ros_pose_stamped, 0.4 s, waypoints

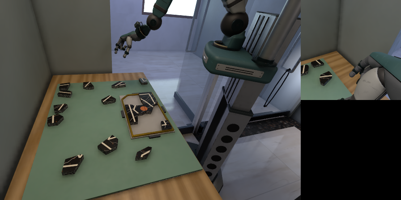R 583 75 230, 25 45 -86, 87 -50 -1, 37, tips 15 11 124, 15 83 126, 6 43 74. Base. Camera 261 866 515, 13 -82 -56, -97 -23 11
pose: {position: {x: 0.5830, y: 0.0752, z: 0.2297}, orientation: {x: -0.835, y: -0.482, z: -0.227, w: 0.136}}
gripper: {position: 0.0372}
thumb: {thumb_x: 0.0152, thumb_y: 0.0110, thumb_z: 0.1244}
index: {index_x: 0.0152, index_y: 0.0832, index_z: 0.1257}
middle: {middle_x: 0.0062, middle_y: 0.0432, middle_z: 0.0742}
base: {forward: 0.0000, left: 0.0000, turn_left: 0.000}

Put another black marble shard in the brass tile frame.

pose: {position: {x: 0.5992, y: 0.0542, z: 0.2264}, orientation: {x: -0.844, y: -0.467, z: -0.231, w: 0.128}}
gripper: {position: 0.0375}
thumb: {thumb_x: 0.0153, thumb_y: 0.0112, thumb_z: 0.1244}
index: {index_x: 0.0153, index_y: 0.0829, index_z: 0.1257}
middle: {middle_x: 0.0062, middle_y: 0.0433, middle_z: 0.0743}
